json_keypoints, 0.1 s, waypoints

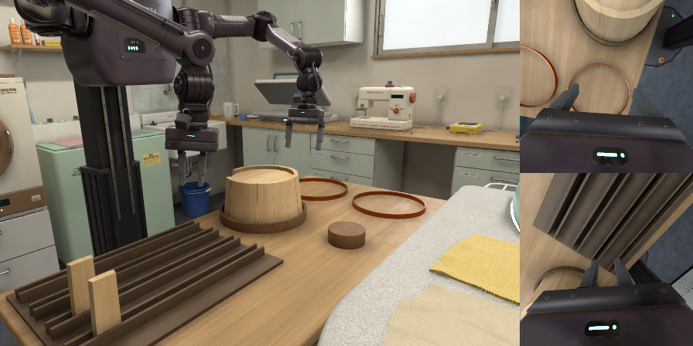R 436 -142 175, -8 -5 -100, -80 -59 10, 30. L 450 357 171, 0 -21 -98, -100 -4 0, 100. Base. Camera 1026 -700 401, -56 79 -26, 82 57 -3
{"right": {"points": [446.1, -135.7, 294.0, 456.3, -127.4, 172.1, 416.2, -157.1, 177.0]}, "left": {"points": [449.6, 382.5, 288.3, 390.0, 354.6, 171.3, 510.2, 359.5, 170.8]}, "base": [0.0, 0.0, 0.000]}

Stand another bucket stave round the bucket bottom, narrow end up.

{"right": {"points": [463.5, -228.9, 293.5, 474.7, -223.7, 171.6, 429.0, -243.6, 176.8]}, "left": {"points": [448.0, 381.5, 288.7, 390.2, 353.9, 170.7, 510.5, 358.7, 172.0]}, "base": [0.0, 0.7, 0.000]}
